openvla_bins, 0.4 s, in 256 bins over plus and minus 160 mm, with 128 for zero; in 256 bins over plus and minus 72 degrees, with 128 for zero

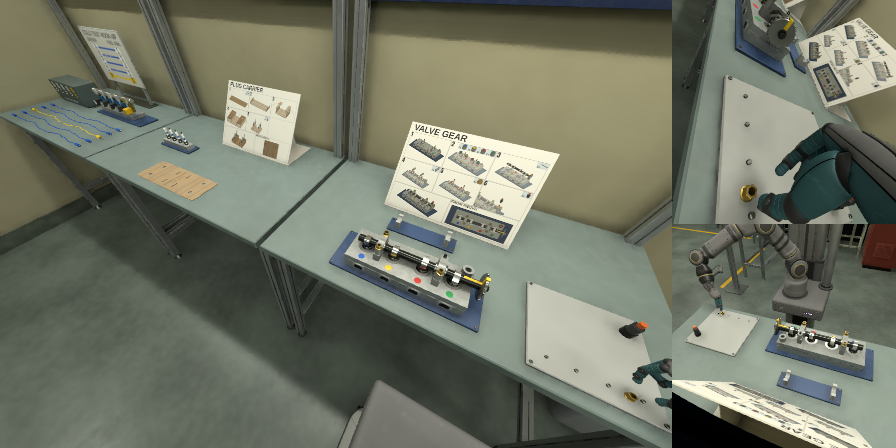R 596 314 461, 0 71 71, -32 -67 67, 13, tips 13 21 105, 13 57 106, 5 37 62. Base. Camera 596, 0 -71 -71

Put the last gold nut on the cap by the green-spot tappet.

127 143 141 129 129 127 6 128 134 128 129 120 129 128 128 128 128 128 128
